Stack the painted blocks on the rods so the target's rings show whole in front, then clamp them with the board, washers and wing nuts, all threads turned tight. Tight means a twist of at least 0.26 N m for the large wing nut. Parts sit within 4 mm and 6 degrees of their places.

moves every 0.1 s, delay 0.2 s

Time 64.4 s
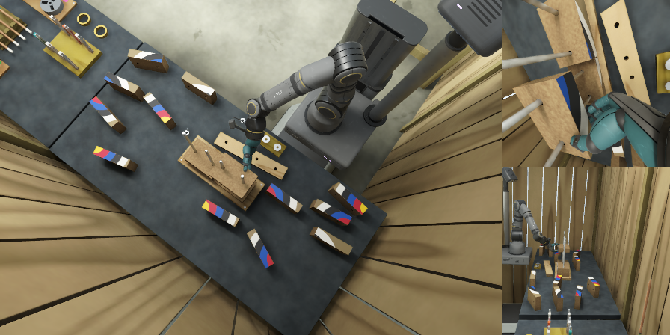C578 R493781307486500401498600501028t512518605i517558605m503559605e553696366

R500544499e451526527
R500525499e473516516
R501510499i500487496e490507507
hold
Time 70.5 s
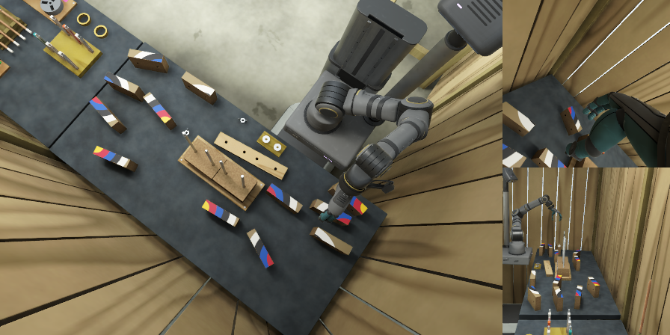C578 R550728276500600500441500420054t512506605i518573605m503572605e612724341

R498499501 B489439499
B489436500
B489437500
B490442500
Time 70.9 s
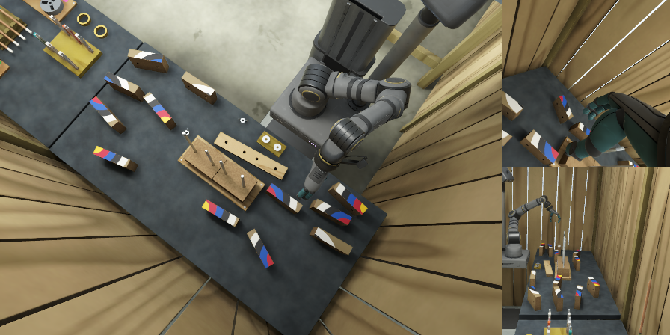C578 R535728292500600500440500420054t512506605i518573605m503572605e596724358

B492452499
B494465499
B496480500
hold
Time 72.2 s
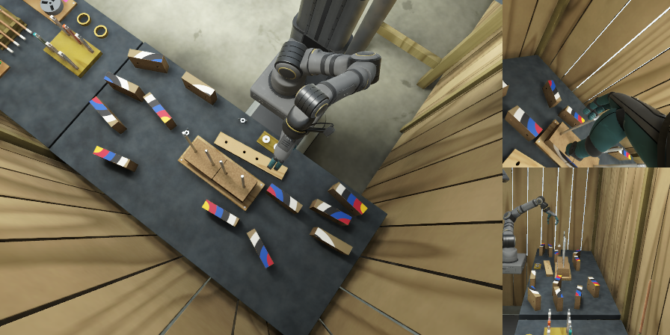C578 R520728307500600500441500420054t512506605i518573605m503572605e581724374

R479546454484493486500
R479554446481494484500
R482559443480497484500
R486561442479501484500e481497478
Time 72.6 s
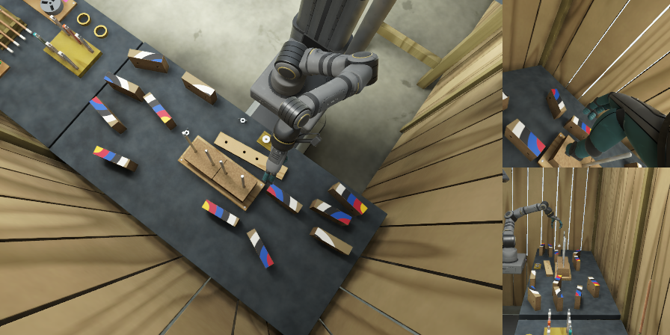C578 R515741295514598487446496416054t512506605i518573605m503572605e577721372

R489562443480504485500e482504475
R491564444479508485500e484511471
R492565445480511485500e485518468
R490566445481515483500e486527464
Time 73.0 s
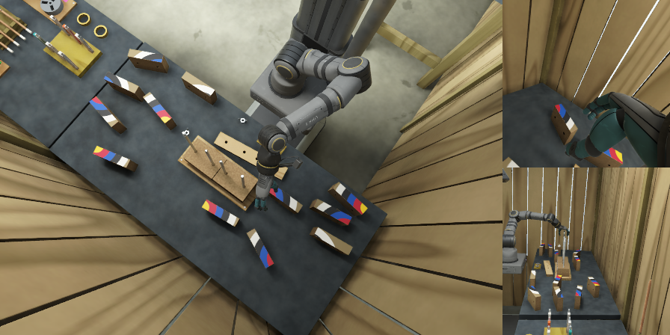C578 R512759276529590466444487418054t512506605i518573605m503572605e571721364

R486566446483519481500e485535461
R481566446486524478500e478536460
R478564448490526476500e469529463
R480557457494523479500e466519471
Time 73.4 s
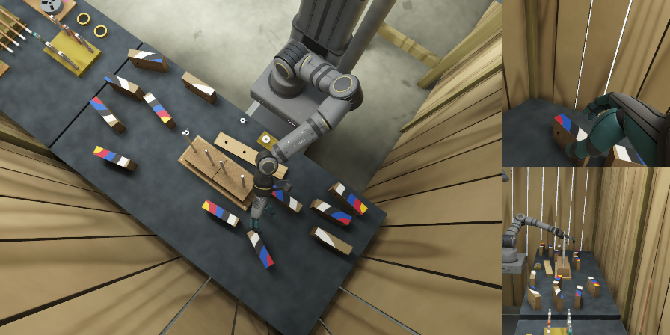C578 R509779258537575445428486432054t512506605i518573605m503572605e566730353

R484547469497518483500e469513478
R490531483499511490500
R495516492
hold
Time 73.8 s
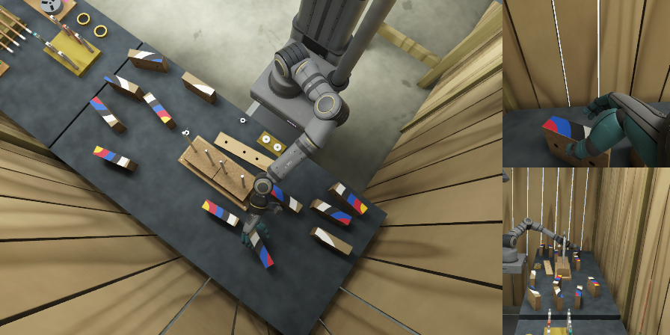C578 R504795246538565434414499450054t512506605i518573605m503572605e557735345

hold
hold
R499506500t500502500i500497500m500497500
R499513501t500504500i500495500m500495500
R499517501
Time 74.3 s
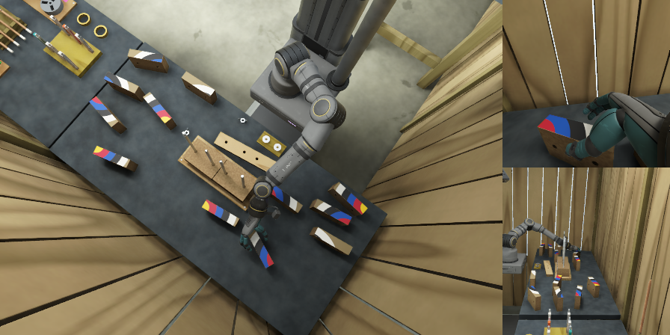C578 R503796245537564433413500451053t512506605i518573605m503572605e556736344

R499516501t500504500i500495500m500495500
R499511500t500504500i500495500m500495500
Rt500504500i500495500m500495500
Rt500504500i500495500m500495500
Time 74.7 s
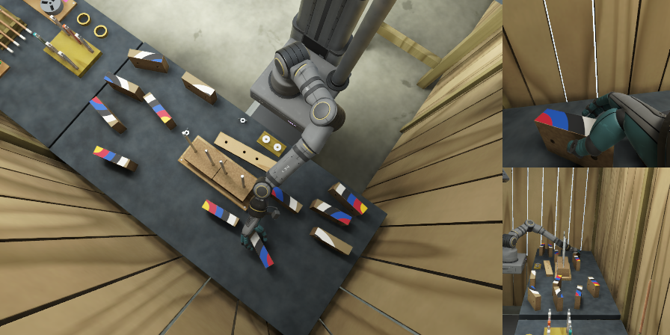C578 R503802245537564433413500451041t513511605i518565605m503565605e556740343

R499500501t500504500i500495500m500495500
Rt500504500i500495500m500495500
Rt500505500i500495500m500494500
Rt500505500i500495500m500499500
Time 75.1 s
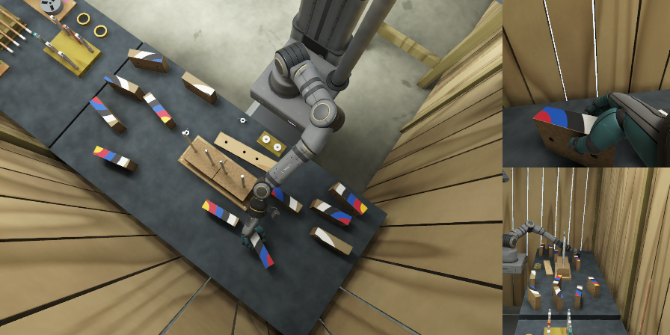C578 R503802245537564433413500451033t513515605i518561605m503560606e556740343

R499498501t500505499i500497499m500498499
R500490502497501498500t501514497i500492498m500495498
R501479505493501496500t502522494i499487496m501492497
R503466512483504490500t503524493i499485496m501491497
R504458520473506484500t503525493i499484495m501490497
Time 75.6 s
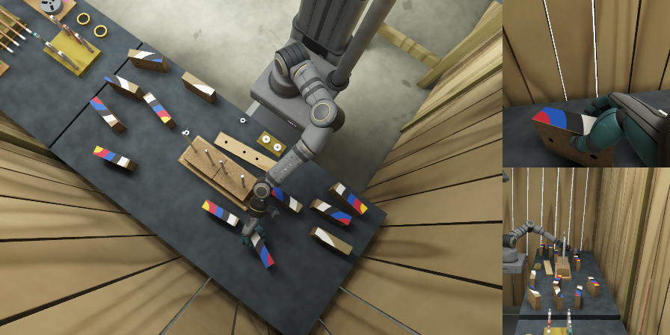C578 R504800246538562432412500452029t512517605i518558605m503559605e557739343

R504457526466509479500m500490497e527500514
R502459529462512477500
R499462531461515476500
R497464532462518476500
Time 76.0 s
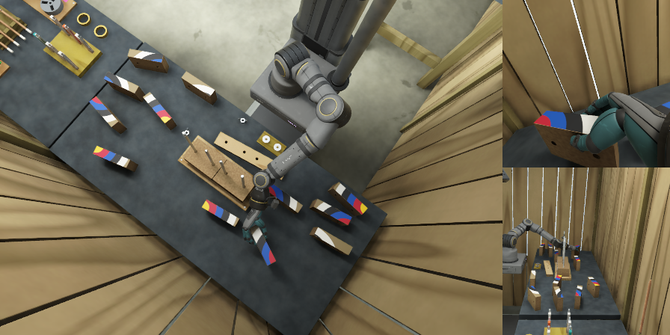C578 R505788251541537416410503457028t513518605i517558605m503558605e564738347

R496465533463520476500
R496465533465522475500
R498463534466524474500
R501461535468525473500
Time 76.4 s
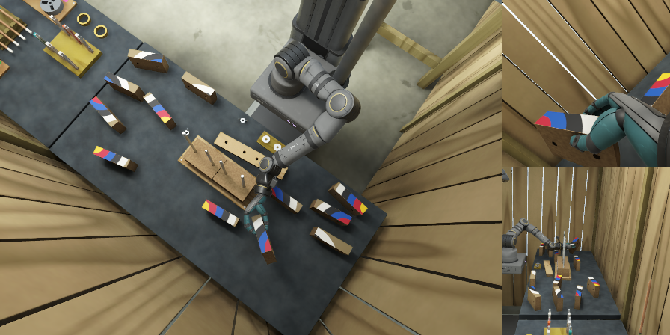C578 R504774261524486404404513474028t513518605i517558605m503558605e571737352

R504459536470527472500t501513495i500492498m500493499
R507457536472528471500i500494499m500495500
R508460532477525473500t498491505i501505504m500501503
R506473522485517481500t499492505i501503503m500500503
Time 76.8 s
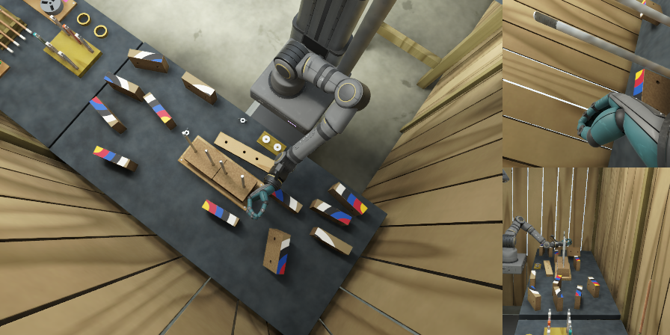C578 R504762271495456411406531490000t514538600i517546602m503548603e576730362

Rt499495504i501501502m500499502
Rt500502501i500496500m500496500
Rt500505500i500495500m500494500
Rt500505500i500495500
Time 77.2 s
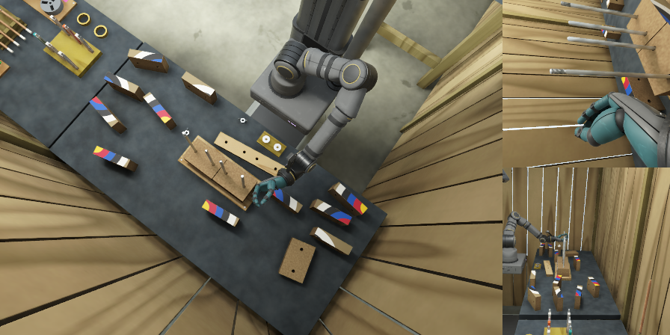C578 R505753278469445422413549500004t513531604i518548605m503547605e576723368

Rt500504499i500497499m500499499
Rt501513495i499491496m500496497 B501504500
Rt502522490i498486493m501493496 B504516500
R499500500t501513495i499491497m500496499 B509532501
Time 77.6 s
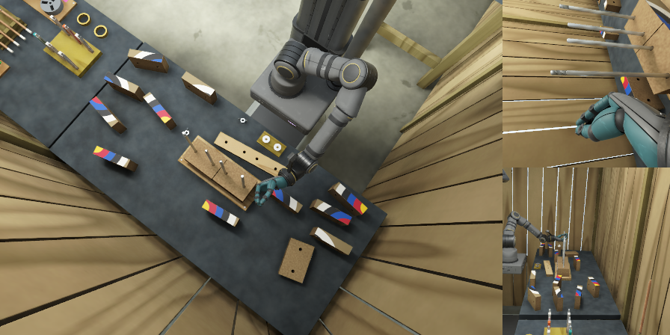C578 R505753278469445423413549500000t513536604i518543605m503543604e576723368

Rt501502499i499497499m500499500 B512546501
Rt500499500i498500500m499500500 B515555502
B515558501
B515556501
